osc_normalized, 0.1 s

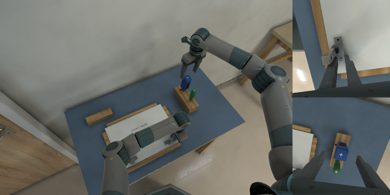R 738 -309 263, 0 0 -100, 24 -97 0, 85. L 467 -132 39, 0 0 -100, 99 14 0, 20. Base. Camera 187 144 1086, 49 -17 -85, -32 -95 1

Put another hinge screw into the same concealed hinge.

[0.000, 0.000, 0.000, 0.000, 0.000, 0.000, -0.32, 0.000, 0.000, 0.050, 0.000, 0.000, 0.000, 0.69, 0.000, 0.000, 0.000]
